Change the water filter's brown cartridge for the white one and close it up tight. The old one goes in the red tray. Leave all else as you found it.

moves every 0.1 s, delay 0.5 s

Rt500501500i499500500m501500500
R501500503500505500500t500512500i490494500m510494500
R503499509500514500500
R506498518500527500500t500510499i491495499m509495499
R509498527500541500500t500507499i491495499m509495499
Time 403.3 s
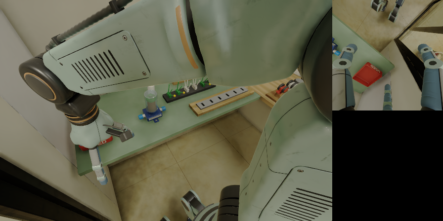C547 R458597303500600500424500435142t500418647i571541647m429541647e535508272

R510498532500550500500t500506500i490495500m510495500
R511498534500553500500t500505500i490494500m510494500
R511497535500553500500t500506500i489494500m511494500
R512497535500554499500t500507500i490494500m510494500
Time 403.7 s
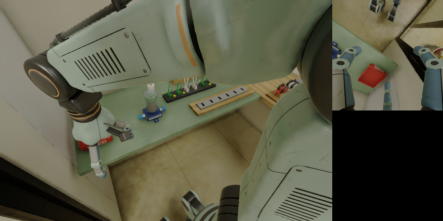C547 R460596307499600500412500453123t500430647i560535647m440535647e535508272

R512497535500554499500t500508500i496497500m504497500
R511498535501554499500t500509500i496497500m504497500
R511498534501554499500t500509500
R511498534501553500500t500498500
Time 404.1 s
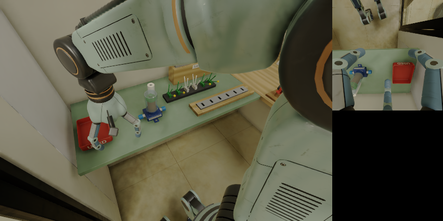C547 R465595321499600500404499529100t500438646i548528647m452528647e532508273

R511497535501553500500t500511499i482490497m518490497
R511497534500553500500t500504500i499500500m501500500
R512497534500554499500t500515498i486492497m514492497
R512497535501554499500t500499500i508505501m492505501
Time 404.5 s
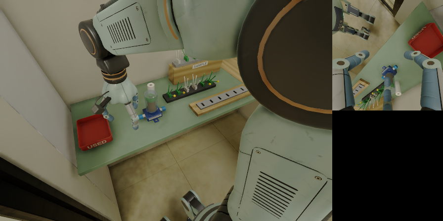C547 R470594337500600500456500590083t500449646i542524647m458524647e528509277

R511498535501554499500i507504501m493504501
R511498534501553500500t500494501
R511498534500554500500
R511497533500553499500
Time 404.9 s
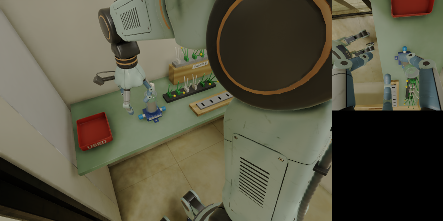C547 R475593352500600499535501594065t500456646i534520646m466519646e524512283

R510499530501552499500
R507501522501549499500
R505504514500549500500
R502507507500552500500
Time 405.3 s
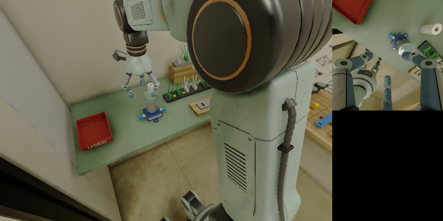C547 R480592367499600499592501539077t500453646i540523647m460523647e521515292

R501507503501546499500
R500505501501534499500
R500503500500520500500
hold
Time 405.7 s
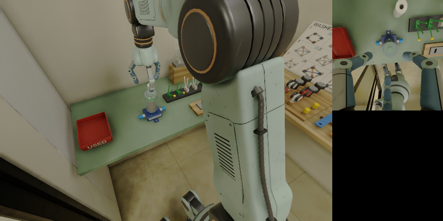C547 R484592377500600499593500464077t500453647i540523647m460523647e520519299

R500501500500501500500
hold
hold
R500501500500500500500
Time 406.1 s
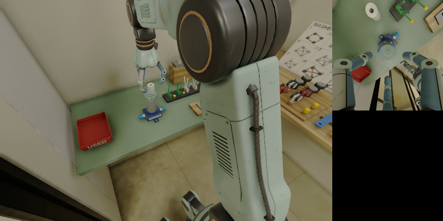C547 R484594378500600500563500422077t500453647i540523647m460523647e520519300

R500506500
R501514501
R501524502
R501532502t500505500i496497500m504498500
R501534501
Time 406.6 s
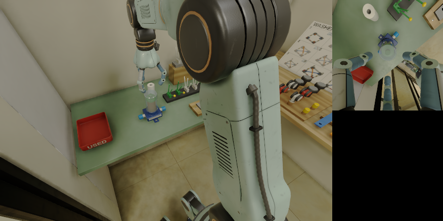C547 R484595378500600500562500421077t500453647i540523647m460523647e519519300

R500531500t500505500i496498500m504497500
R500525500t500505500i495498500m504497500
R500518500t500505500i495498500m504497500
R500509500t500505500i495497500m505498500
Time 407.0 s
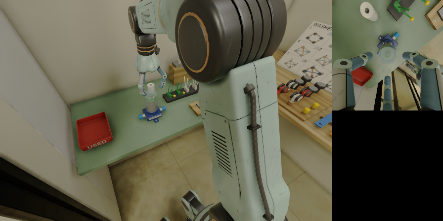C547 R484603378500600500562500421077t500453647i540523647m460523647e519520302

Rt500505500i495497500m505498500
Rt500505500i495497500m505498500
Rt500501500i495497500m505497500
Ri500500499m505497500
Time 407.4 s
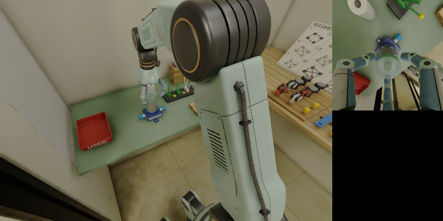C547 R484615379500600500562500421065t500460647i535520647m464520647e517522305

Rt500517495i480488492m519489492
Rt500533486i463478478m536479478
Rt500543476i452472462m546473462
R500499500500499500500i453472463m546473463
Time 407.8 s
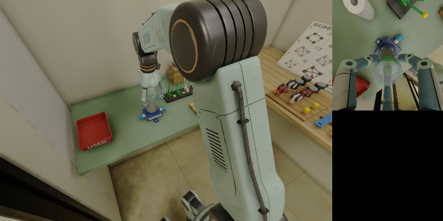C547 R484616379500600500562500421055t500464647i531518647m470517647e517522305

R500499500500494500500t500541477m545473464
R500499500500488500500
R500499499500478500500i456470464
R500498499500467500500m548475463
R500498499500456500500
R500499499500448500500
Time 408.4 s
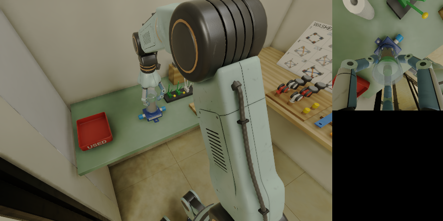C547 R484617379500600500563500422050t500467646i528518646m472517646e517522305

R500498499500444501500
R500498499500444501500
R500499499500445500500
R500498499500445500500
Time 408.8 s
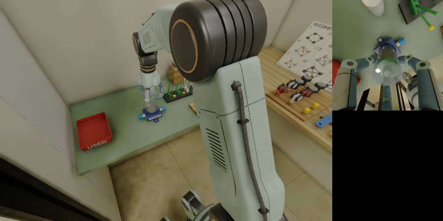C547 R485617379500600500587500451050t500467646i527519646m471516646e517522305

R500498499500445501500
R500499499500445501500
R500498499500444500500
R500498499499445500500i456470464m546473464
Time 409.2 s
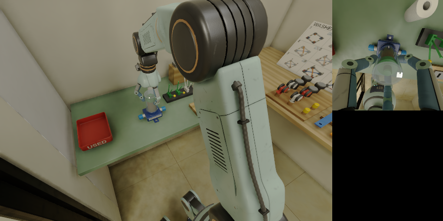C547 R484617378500600500595500531050t500467646i528518646m472517646e517522305

R500499499499445500500
R500498499500445501500
R500498499500444501500
R500499499500444500500
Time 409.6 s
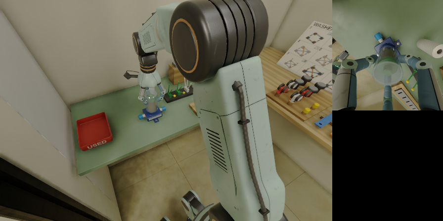C547 R484617379500600501540500591050t500467646i528518646m472517646e517522305

R500498499500445500500
R500498499499445500500
R500499499499445500500
R500498499500445500500
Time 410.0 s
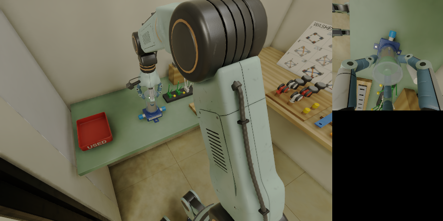C547 R484616379500600500459499591050t500467646i528518646m472517646e517522305

R500498499500445500500
R500498499499445500500
R500498499499445500500i457469464
R501497499500444501500
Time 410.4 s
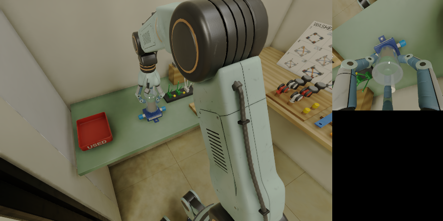C547 R484616379500600500405500531050t500467646i528517646m472517646e517522305

R501496499500444501500
R500495500500445500500
R500495500500445500500
R501494499500448500500
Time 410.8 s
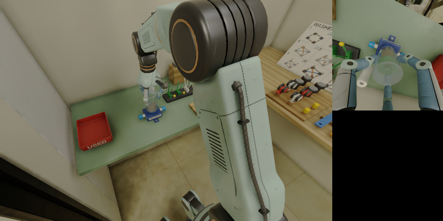C547 R484616379500600500413500451050t500467646i528517646m472517646e517522305

R501494500500468500500
R500494500500489500500
hold
hold
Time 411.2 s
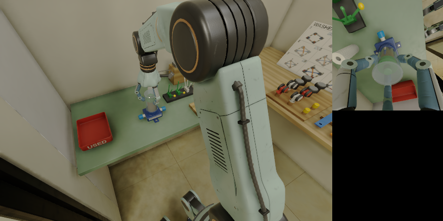C547 R484616378500600500478500402050t500467646i529517646m473517646e517522305

R501497500500501500500t500522492i473482487m526484487
R501499501500502500500t500499500i499500500m500499500
R501499501500505500500t500498500i501501500m498501500
R501500501500511500500t500496500i503502500m497501500
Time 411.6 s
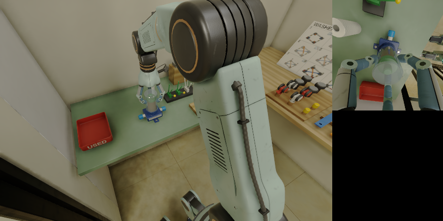C547 R484616378500600500517500401050t500467646i529516646m473517646e517522305

R501500500500529500500t500493500i506503500m494503500
R500501500500548500500m493502499
R500501500500557499500t500497500
R500501499500559499500i501501500m498500500
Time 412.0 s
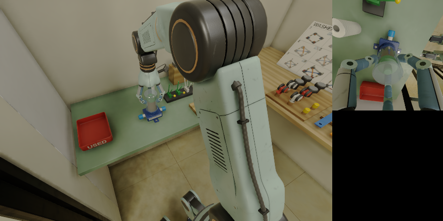C547 R484616379500600500515500401053t500465646i531518647m471518647e517522305

R500500499500560500500
R500500500500560500500
R500500500500559500500
R500500500500558500500
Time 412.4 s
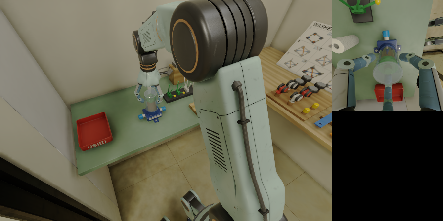C547 R484616379500600500463500407066t500459646i536520647m465521646e517522305

R500500500499559500500
R500500500499559499500
R500500500500559499500
R500500500500559500500
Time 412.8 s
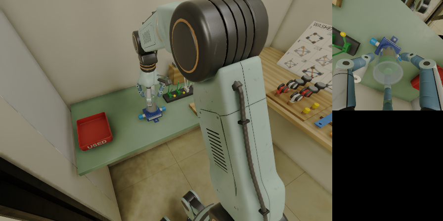C547 R484616379500600500404500471068t500459646i536521647m464521647e517522305

R500500500500560500500
R500500500500560500500
R500500500500559499500
R501500500500559499500
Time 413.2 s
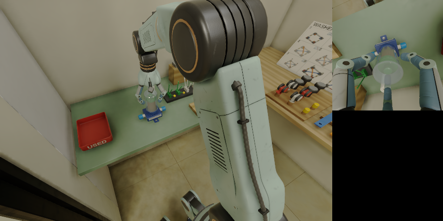C547 R484616379500600500417500556067t500459646i536521647m464521647e517522305

R500500500500559500500
R500500500500559500500t500504500i495497499m504497500
R500500500500559500500
R500500500500556499500t500504500m504497500
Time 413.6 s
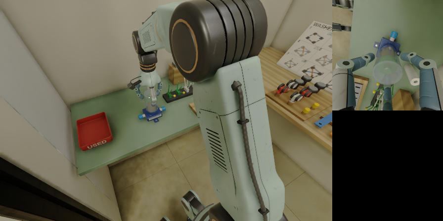C547 R484616379500600500492500600067t500459646i536521647m464521647e517522305

R500500500500535499500t500504500i496498500m504498500
Rt500504500i497498500m505498500
Rt500501500i497498500m505498500
R500500500500498500500t500507498i491495497m509494497
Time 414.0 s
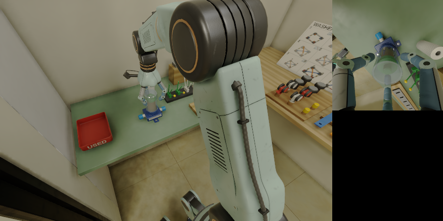C547 R484616379500600500572500569063t500460646i534520647m465520647e517522305

R500500500500488501500t500523492i472484487m528483486
R500500500500476501500t500537482i457475471m543475470
R500499500500461500500t500540478i455473465m547474464
R500499500500449500500
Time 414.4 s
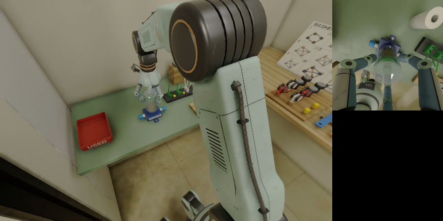C547 R484616379500600500594500534055t500464647i531518646m469518647e517522305

R500499500500444501500
R500499500500442501500i456472465
R500499500500442500500
R500499500500443500500
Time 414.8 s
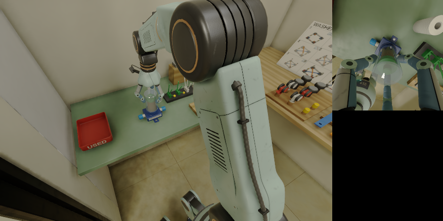C547 R485616379500600500583500556050t500466646i528517646m471515646e517522305

R500499500500443501500
R500499500500443501500
R500499500500443500500
R500499500500442500500
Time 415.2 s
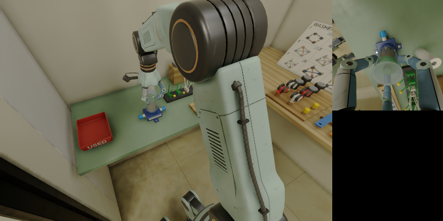C547 R484616379500600500513500599050t500467645i528518646m471516646e517522305

R500499500499442500500m547476465
R500499500499443500500
R500499500500442501500
R500499500500442501500
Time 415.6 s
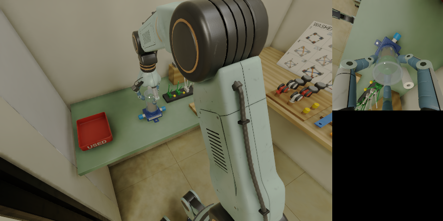C547 R484616379500600501433500574050t500467645i528518646m471516646e517522305

R500498500500442500500
R500497500500443500500
R500496500500443500500
R501495500500442500500
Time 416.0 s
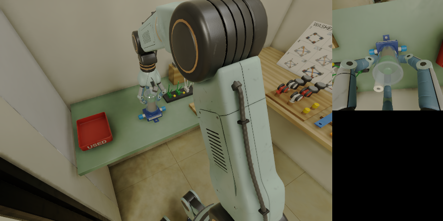C547 R484616379500600500400500497050t500467645i528517646m472516646e517522305

R501495500500442500500
R501494500500447500500
R501494500500466500500
hold
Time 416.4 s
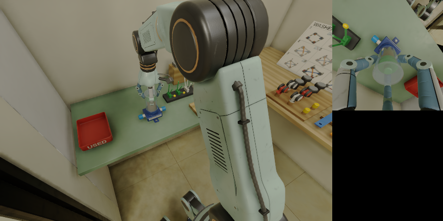C547 R484615379500600500437500422050t500467645i529517646m472517646e517522305

hold
Rt500538480i456471464m547475464
R501495500t500530486i463476476m539480476
R501497500t500511497i486491495m515492495
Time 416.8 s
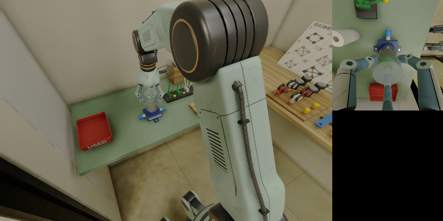C547 R485615379500600500512500401050t500467645i528518646m471517646e518522305

R501499500500503500500t500499500i500501500m499500500
R501500500500506500500t500497500i502501500m498501500
R501500500500511500500t500496500i504502500m496502500
R500500500500529500500t500494500i506503500m495503500
R500500500500549499500t500494501i505502500m495503500
R500500500500558499500t500497501m497502500
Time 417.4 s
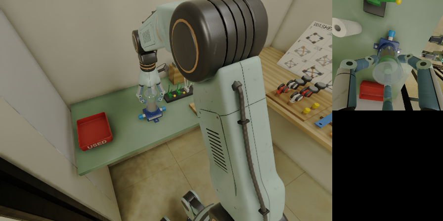C547 R484615379500600500517500401052t500466646i529518646m471517646e517522305

R500500500500559500500
R500500500500559500500
R500500500500560499500
R500500500500559499500
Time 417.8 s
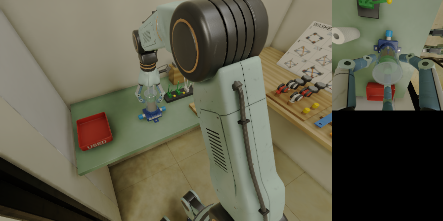C547 R484615379500600500484500401063t500460646i534520646m466520647e517522305

R500500500500559500500
R500500500500559500500
R500500500500559500500
R500500500500559500500
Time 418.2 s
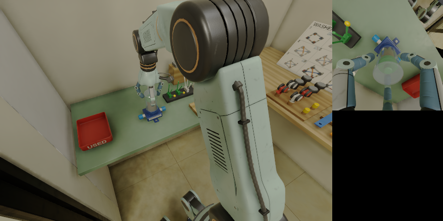C547 R485615379500600500413500451067t500459647i536521646m464521646e517522305

R500500500500559500500
R500500500499560499500
R500500500499559500500
R500500500500558500500
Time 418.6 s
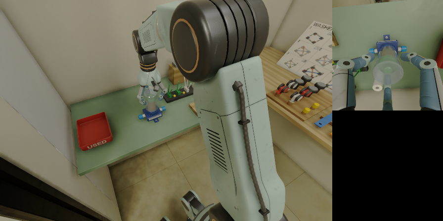C547 R484615379500600500407500537067t500459647i536521646m464521646e517522305

R500500500500559499500
R500500500500559499500
R500500500501559500500t500505500i496498500m504497500
R500500500501560500500
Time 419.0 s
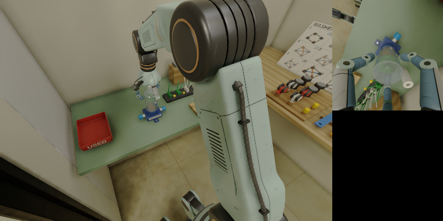C547 R484615379500600500470501595067t500459647i536521646m464521646e517522305

R500500500500556500500t500505500i496498500m504497500
R500500500499534500500t500505500i496498500m504498500
R500500500500512500500t500502500i496498500m504498500
Rt500499500i496498500m504498500
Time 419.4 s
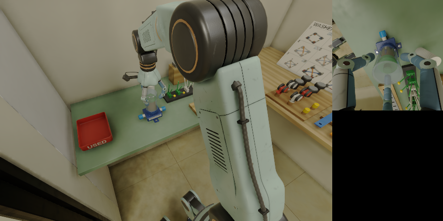C547 R485615379500600500555500584067t500459647i536521646m464521646e517522305

R500500500500498500500t500508498i492495498m509495498
R500500500500488500500t500525490i473484487m528484486
R500500500500476500500t500539480i458475471m543475470
R500500500500461500500t500542477i455473465m547474464
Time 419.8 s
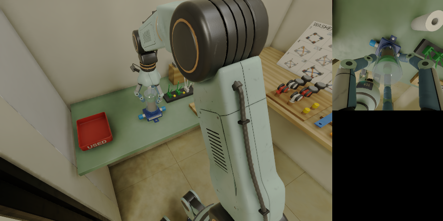C547 R484615379500600500594500534056t500464647i531518646m469518647e517522305

R501499500500449500500
R501499500500444500500t500540478m546473464
R501499501500442501500
R500499501500442501500
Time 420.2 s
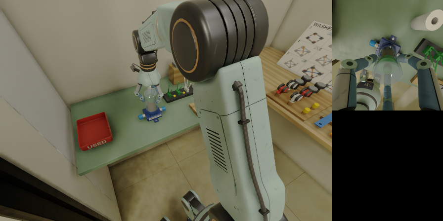C547 R484615379500600500589500545051t500466646i529517646m471517646e517522305

R500499501500442500500
R500499500500443500500
R500499500500443501500
R501499501500442501500
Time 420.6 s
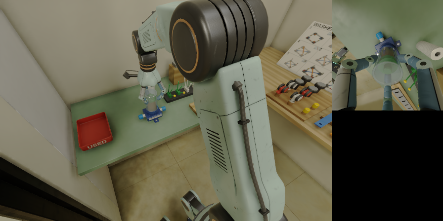C547 R484615379500600500534500594050t500467646i529516646m472517646e517522305

R500499501500442500500
R500499500500443500500i454475465m544472465
R500499500500443500500
R500499501500442500500
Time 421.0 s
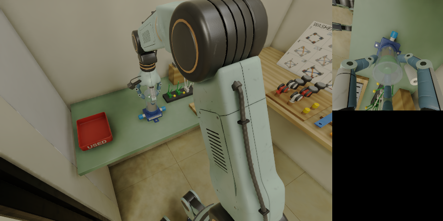C547 R484615379500600500450500587050t500467646i529516646m472517646e517522305

R500499501500443501500
R500498501499443501500
R500497500500443500500
R500496500500442500500
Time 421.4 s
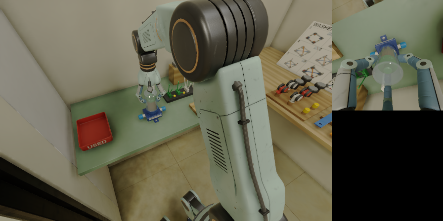C547 R484615379500600500402500518050t500467646i529517646m471517646e517522305

R500495500500442500500
R500495500500443500500
R500494500500447501500
R500494500500466501500
